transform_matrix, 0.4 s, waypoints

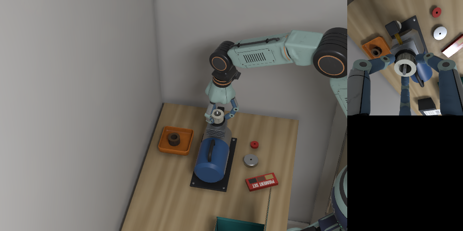R 387 -273 190, 8 -3 -100, -23 97 -4, 46, tips 0 -31 147, 27 16 146, -27 16 146. Camera 665 1020 1567, -7 -69 -72, -99 15 -4
matrix: -0.971 -0.225 0.077 0.387 -0.228 0.973 -0.028 -0.273 -0.069 -0.044 -0.997 0.190; gripper: 0.046; thumb: 0.000 -0.031 0.147; index: 0.027 0.016 0.146; middle: -0.027 0.016 0.146

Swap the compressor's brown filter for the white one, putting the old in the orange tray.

matrix: -0.971 -0.225 0.077 0.387 -0.228 0.973 -0.028 -0.272 -0.069 -0.045 -0.997 0.191; gripper: 0.063; thumb: 0.000 -0.040 0.147; index: 0.034 0.019 0.147; middle: -0.034 0.020 0.146
